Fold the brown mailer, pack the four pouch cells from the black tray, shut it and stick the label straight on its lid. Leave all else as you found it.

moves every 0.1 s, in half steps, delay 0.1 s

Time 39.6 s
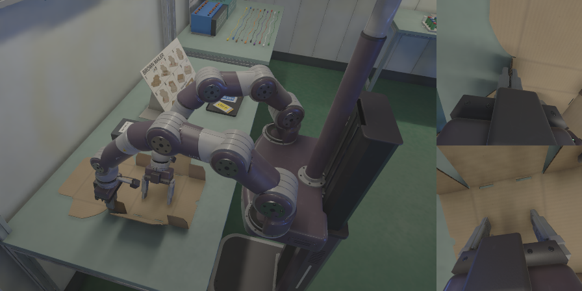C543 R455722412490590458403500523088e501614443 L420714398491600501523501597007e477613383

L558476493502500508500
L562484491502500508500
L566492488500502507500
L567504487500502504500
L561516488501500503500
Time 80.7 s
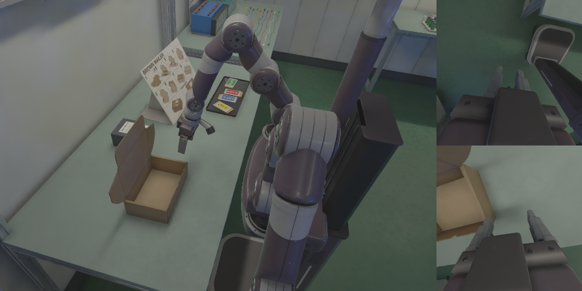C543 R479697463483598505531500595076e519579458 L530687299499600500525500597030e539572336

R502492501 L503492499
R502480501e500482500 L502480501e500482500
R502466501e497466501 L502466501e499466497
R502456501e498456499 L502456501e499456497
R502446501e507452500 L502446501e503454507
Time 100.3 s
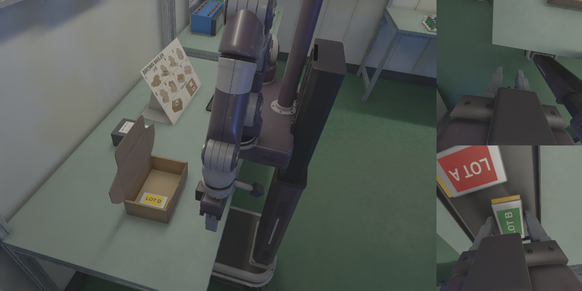C543 R535722633500600500406500534066e540619582 L507656349500600499528501596030e516541387

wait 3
R499498497
hold
R499498497
hold
hold
R499498497500500500497
hold
R500498500500500500497
R500498500500500500497
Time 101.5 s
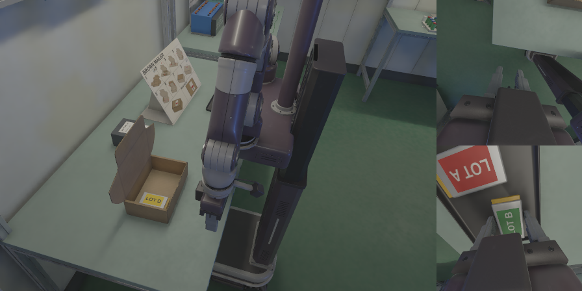C543 R535722633500600500406500534063e540619582 L507656349500600499528501596030e516541387

R501498498500500500497
R499498497502500501497
R499498497502500501497
R501498498500500500497
hold
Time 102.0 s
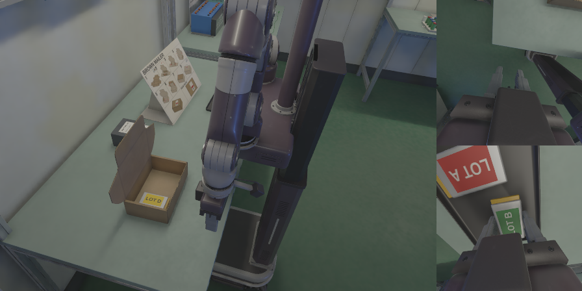C543 R535722633499600500406499534056e540618582 L507656349500600499528501596030e516541387

R500498500500500500497
R499490497
R496454491500502500500
R490418478500506500500
R476430439500512500500
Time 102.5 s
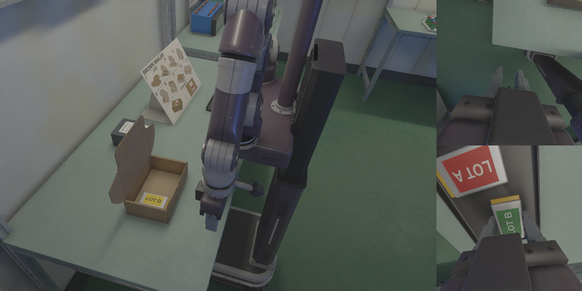C543 R535719632499600500406499535056e540614582 L507656349500600499528501596030e516541387

R463464400498520499500
R456484380498524499500
R453488378498524499500
R454488379498524499500
R454488379498526499500
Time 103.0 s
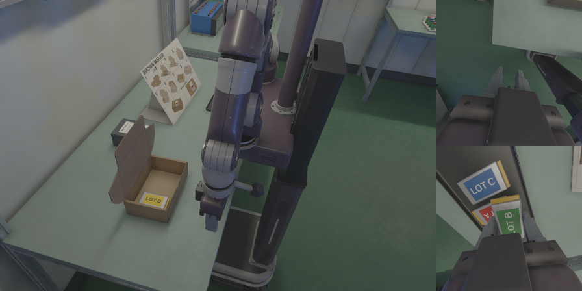C543 R525709608500600501413499550056e532590577 L507656349500600499528501596030e516541387

R454488376497526501500
R454490379497524501500
R460490389498522499500
R463492400498520499500e456486445 Le500498500
R462492402498520499500e465492420 Le500498500
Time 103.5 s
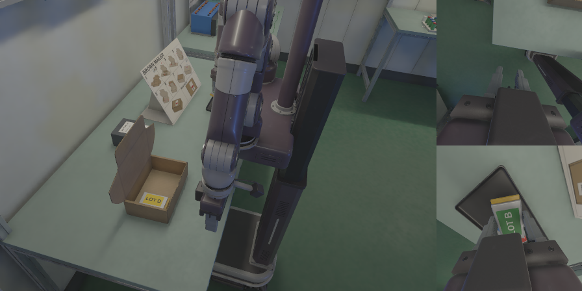C543 R514707578500600501426499568056e519581567 L507656349500600499528501596030e516541387

R459490391498522499500
R457488382500524500500
R452488382499524502500
R454488383497524501500
R455486381497526501500e465488397
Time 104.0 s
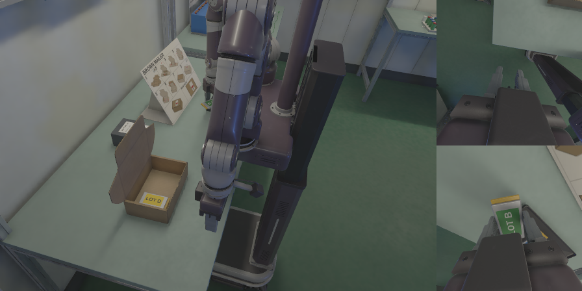C543 R503705549500600501442499581056e508579543 L507656349500600499528501596030e516541387

R458484381497526501500e445484406 Le500500500
R465480380497524501500e459480398
R470474381499524502500e474476388 Le500502500
R478474379499524502500e473476390 Le501500498
R473480378497524501500e477482392 Le500504500
